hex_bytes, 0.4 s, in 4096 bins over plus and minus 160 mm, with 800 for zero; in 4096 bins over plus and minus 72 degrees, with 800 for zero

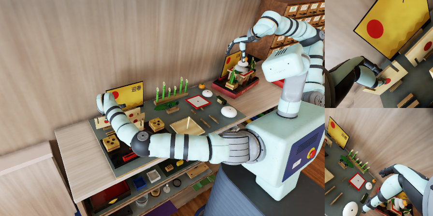R 368 374 894, 0 100 0, -53 0 85, 81, tips 13 -10 103, 18 89 104, 3 90 105. L -261 698 782, -2 100 1, 53 2 -85, 2, tips 12 -31 105, 20 -45 106, 5 -46 105. Base. Camera 1584, 3 62 78, 100 -5 0

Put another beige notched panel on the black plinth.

8008008008008008000008008008008008008008008008007F8803779800800800FFF800800800800800800800800800800800800
